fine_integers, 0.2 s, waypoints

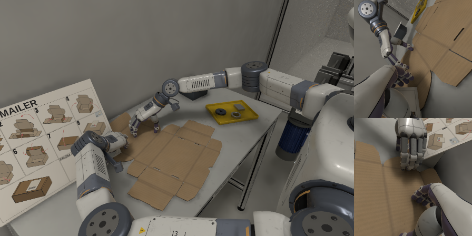R 686 -151 19, 3 2 -100, 58 81 3, 75, tips 15 2 125, 21 92 125, 4 92 126, -12 92 121, -28 93 108. L 687 25 24, 33 -19 -93, 3 98 -20, 94, tips 16 12 123, 21 -97 125, 4 -97 125, -12 -97 122, -28 -98 106. Base. Camera 171 491 675, 41 -71 -57, -84 -54 7
68632,-15055,1886,9502,29694,435,7479,1519,219,12456,2121,9201,12542,435,9196,12568,-1218,9243,12148,-2776,9319,10776,68737,2457,2372,-20,27934,-2831,9432,1592,1203,12253,2104,-9711,12547,385,-9748,12518,-1245,-9743,12179,-2764,-9762,10566,0,0,0

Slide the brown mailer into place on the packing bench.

68671,-15033,1527,9503,29751,322,7423,1522,378,12429,2060,9244,12543,393,9364,12575,-1214,9221,12147,-2728,9352,10784,68848,2526,2069,-69,27961,-2910,8961,1892,688,12365,2081,-9670,12541,347,-9780,12543,-1239,-9724,12173,-2762,-9657,10667,-2,-9,-6
